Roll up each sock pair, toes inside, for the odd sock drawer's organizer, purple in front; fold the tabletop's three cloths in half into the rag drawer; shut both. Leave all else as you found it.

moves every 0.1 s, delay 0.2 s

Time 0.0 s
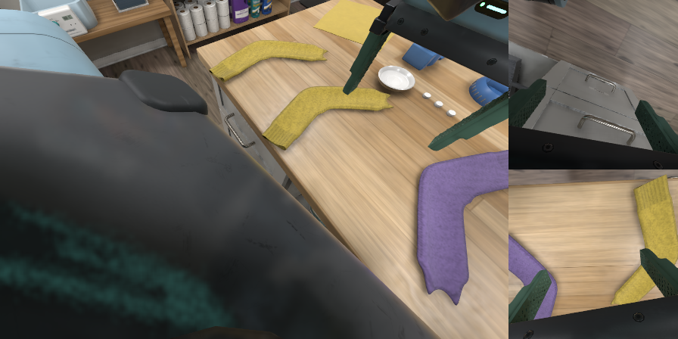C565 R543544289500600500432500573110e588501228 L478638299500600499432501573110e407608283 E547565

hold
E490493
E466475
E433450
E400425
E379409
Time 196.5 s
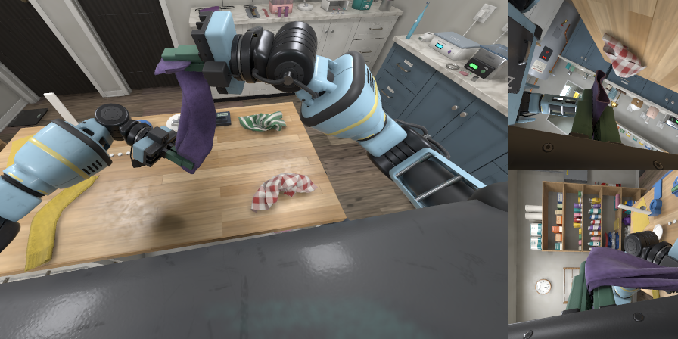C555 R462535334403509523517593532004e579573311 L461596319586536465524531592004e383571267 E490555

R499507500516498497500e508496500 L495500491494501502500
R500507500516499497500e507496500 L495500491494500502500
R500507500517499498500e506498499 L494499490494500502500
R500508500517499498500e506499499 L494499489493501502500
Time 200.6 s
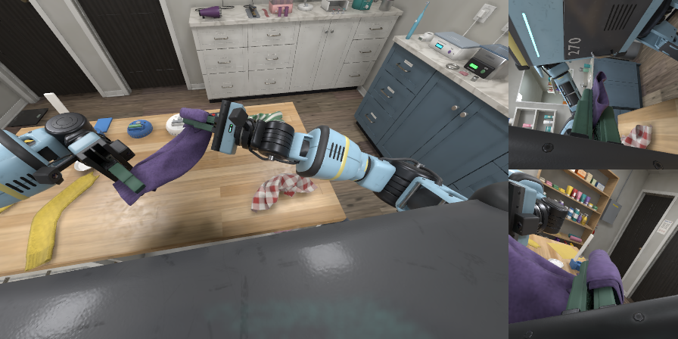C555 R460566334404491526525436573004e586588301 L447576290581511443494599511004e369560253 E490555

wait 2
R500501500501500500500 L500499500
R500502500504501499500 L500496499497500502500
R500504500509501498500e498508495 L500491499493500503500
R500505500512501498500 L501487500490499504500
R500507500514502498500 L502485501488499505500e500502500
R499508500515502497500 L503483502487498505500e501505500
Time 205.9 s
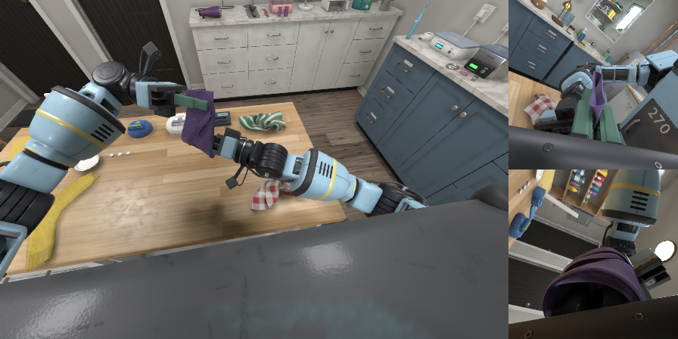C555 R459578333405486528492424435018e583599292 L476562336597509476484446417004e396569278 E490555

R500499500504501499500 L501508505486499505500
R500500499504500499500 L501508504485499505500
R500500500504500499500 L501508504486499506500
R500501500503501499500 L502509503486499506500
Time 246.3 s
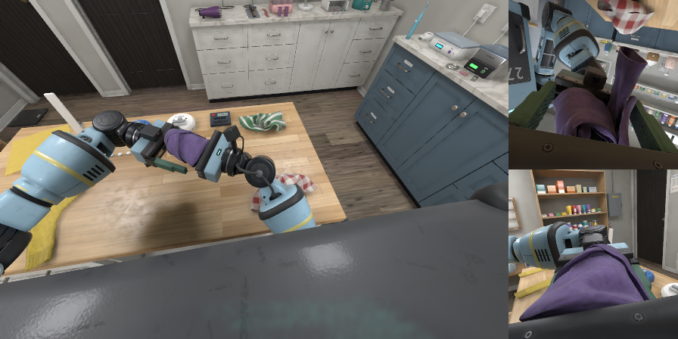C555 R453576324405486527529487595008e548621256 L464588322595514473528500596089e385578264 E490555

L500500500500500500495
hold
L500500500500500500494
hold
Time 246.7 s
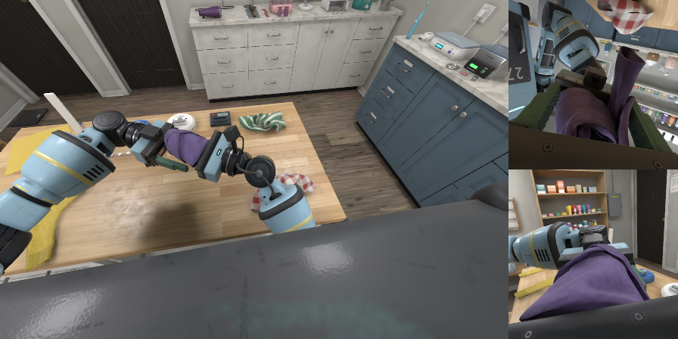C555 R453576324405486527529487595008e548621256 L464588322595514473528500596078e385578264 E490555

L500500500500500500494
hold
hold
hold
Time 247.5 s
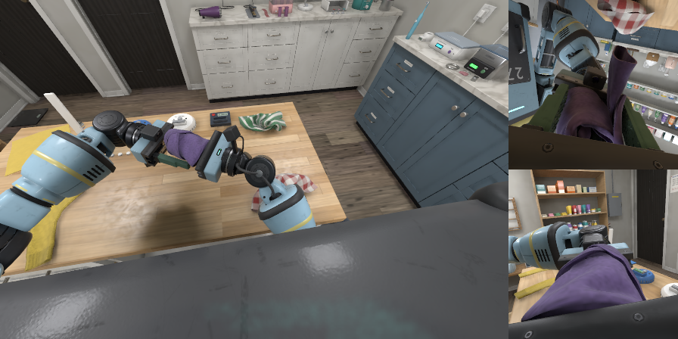C555 R453576324405486527529487595008e548621256 L464588322595514473527500596060e385578264 E490555

hold
hold
L500500500500500500494
hold
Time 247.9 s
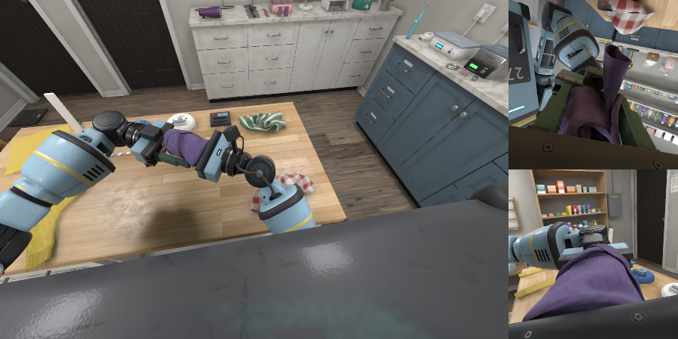C555 R453576324405486527529487595008e548621256 L464588322595514473527500596054e385578264 E490555

L500500500500500500495
hold
L500499500500500500494
hold
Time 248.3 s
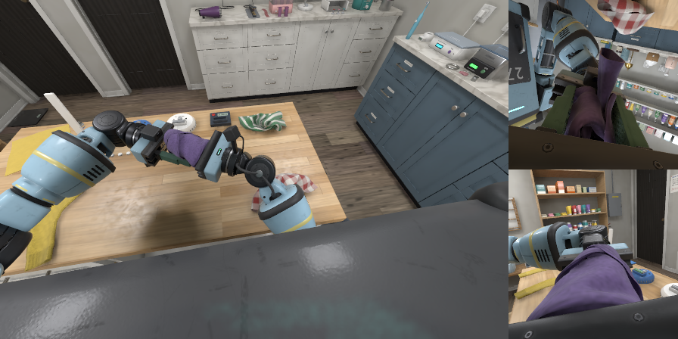C555 R453576324405486527529487595007e548621256 L464588322595514473528500596044e385578264 E490555

R500501500500500500503 L500499500500500500494
hold
hold
L500499501500500500494
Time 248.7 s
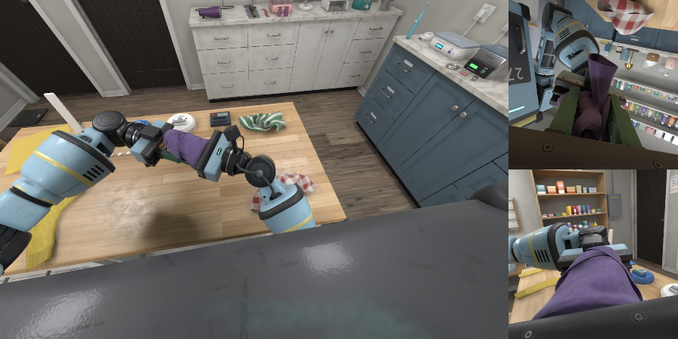C555 R453576324405486527529487595009e548621256 L464588321595514473528500596033e385578264 E490555

hold
L500499500500500499494
hold
hold
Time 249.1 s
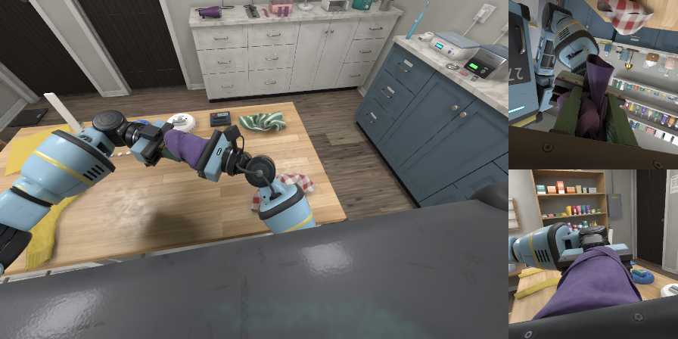C555 R453576324405486527529487595009e548621256 L464588322595514473527500596023e385578264 E490555

L500499500500500500494
hold
L500499500500500500494
hold
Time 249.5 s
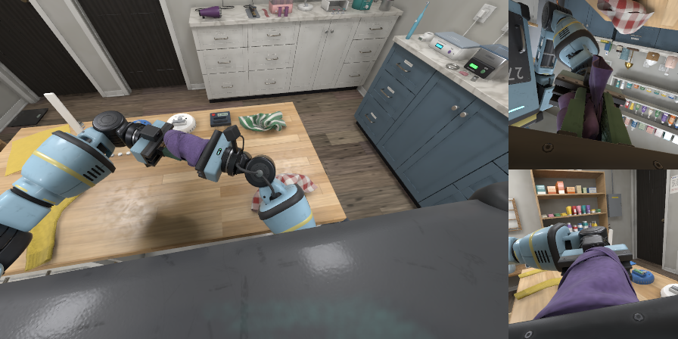C555 R453576324405486527529487595009e548621256 L464588322595514473527500596019e385578264 E490555

L501499500500500500496
hold
L500499500500500500496
Le499496501
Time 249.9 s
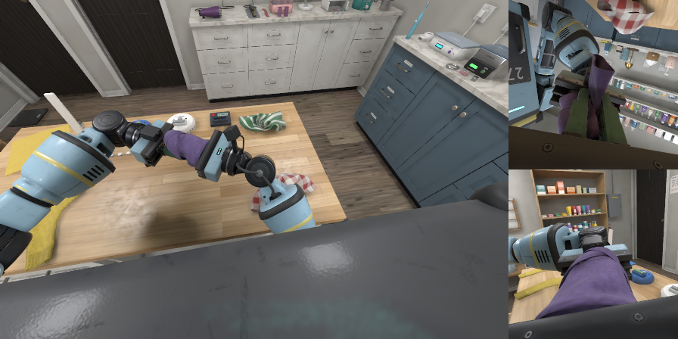C555 R453576324405486527529487595009e548621256 L464588322595514473527500596013e385578264 E490555

L500500500500500500497
hold
L501500500499500500497
hold
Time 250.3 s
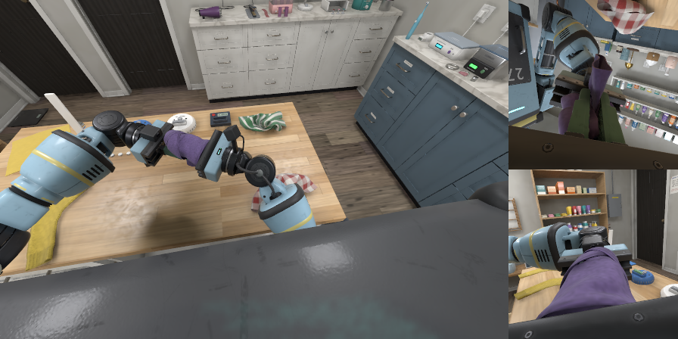C555 R453576325405486527529487595008e548621257 L464588322595514473528499596010e385578264 E490555

L501499501500500500497
hold
L500499500
hold
hold
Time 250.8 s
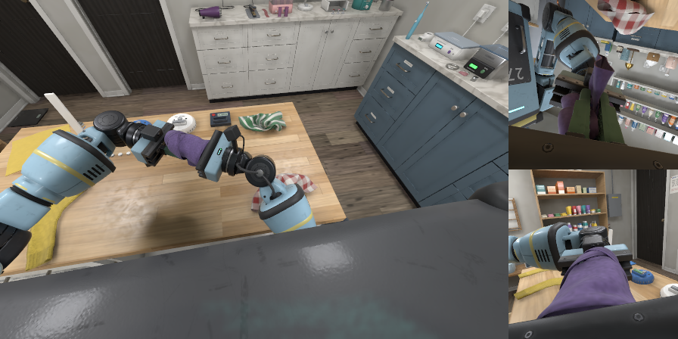C555 R453576325405486527529487595008e548621257 L464588322595514473528500596009e385578264 E490555

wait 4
L500501500
L500502501
R501502499
R503501498
R505501498
R506501498 L500500500
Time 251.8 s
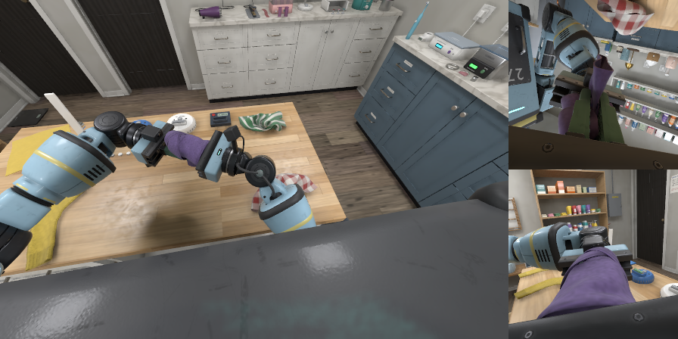C555 R453576324405486527529487595008e548621256 L464588322595514472528500596009e385578264 E490555

R507502498
R508502498
R508502499
R507502499
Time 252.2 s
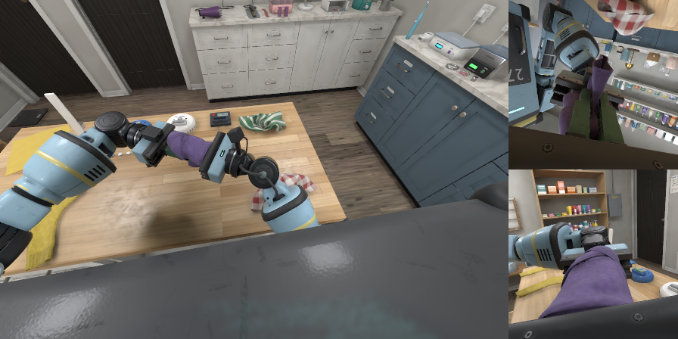C555 R455577324405486527529487595009e550621255 L464589322595514472528500596009e385578264 E490555

hold
hold
hold
hold
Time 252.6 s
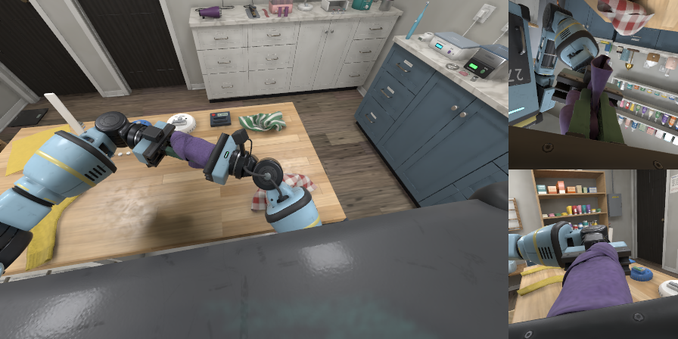C555 R457577323405486527529487595009e551622255 L464589322595514472528500596009e385578265 E490555

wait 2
R499500501
R496499502
R494499502
R493499502
R492500502
R493500502
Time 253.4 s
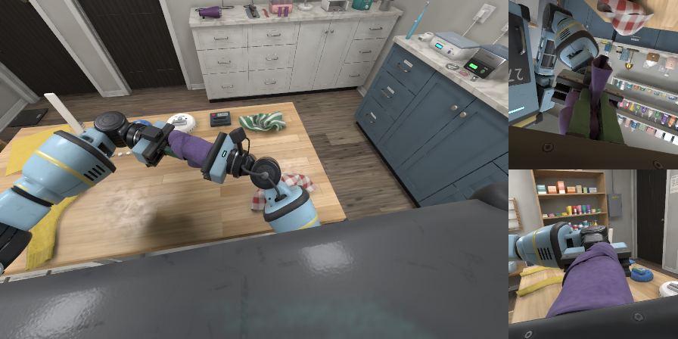C555 R455577324405486527529487595009e550621256 L464589322595514473528500596008e385578264 E490555

R495499501
hold
R498500500
hold
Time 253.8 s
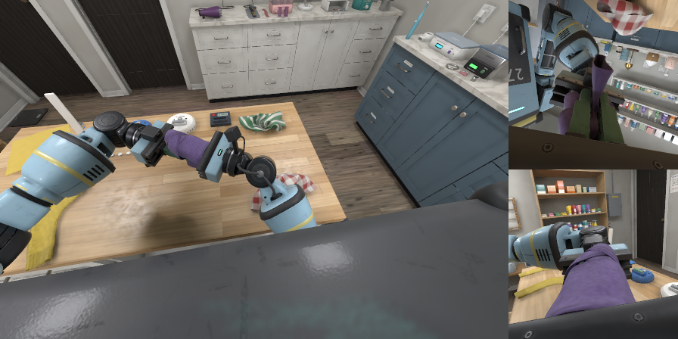C555 R453577324405486528529487595009e548621256 L463588322595514473528500596009e385578264 E490555

L502500499500500500522
hold
hold
R499500500500500500497 L501500500
R500500500 L500500500500500500530
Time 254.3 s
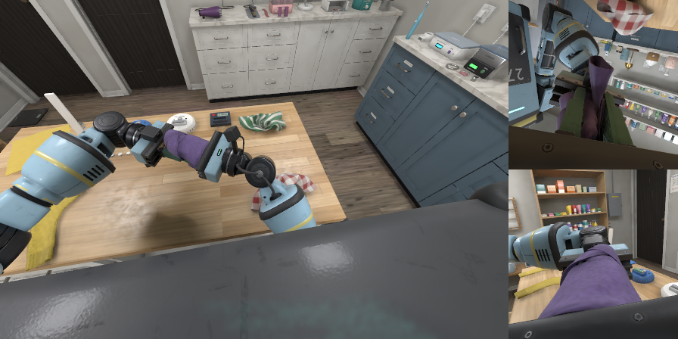C555 R453577324405486527529487595010e548621257 L464588322595514473528500596030e385578264 E490555

R500500500500500500505 L500502501
L499504502500500500540
L498506502500500500531
R500499500500500500497 L498505501
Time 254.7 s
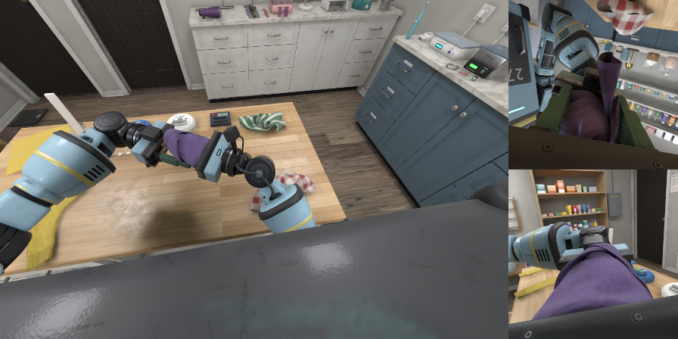C555 R452577324405486527529487595010e548621257 L464589322595514473528500596059e385578264 E490555

hold
R500499500500500500505 L500501500
hold
hold
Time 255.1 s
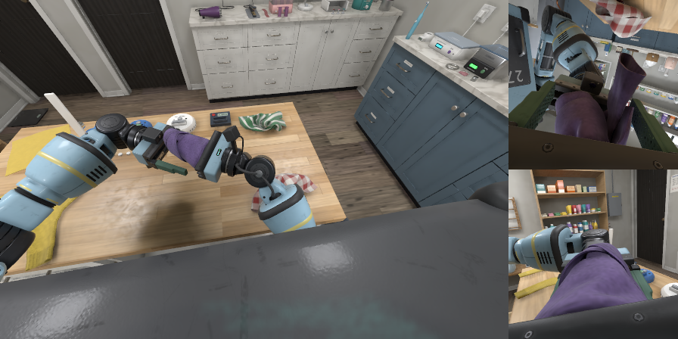C555 R452576324405486527529487595005e548621257 L463590322595514473528500596090e386579265 E490555

R500500500500500500497
hold
R500500500500500500505
hold
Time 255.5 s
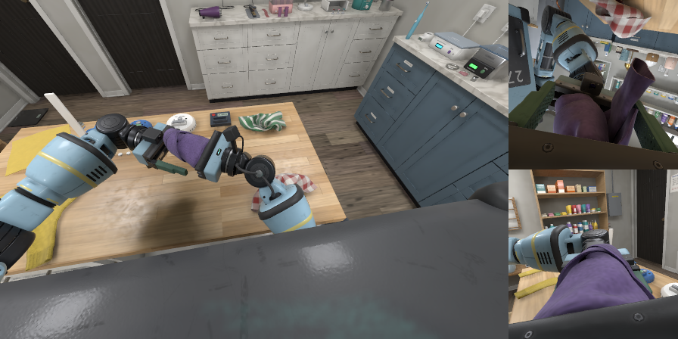C555 R452576324405486527529487595005e548621257 L463591322595514473528500596090e386579265 E490555

hold
R500500500500500500510
hold
hold
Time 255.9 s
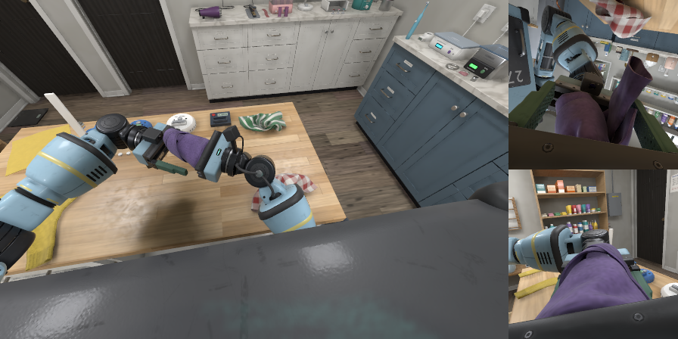C555 R452576324405486527529487595005e548621257 L463591322595514473528500596090e386579265 E490555

hold
R500500500500500500505
hold
R500500500500500500505
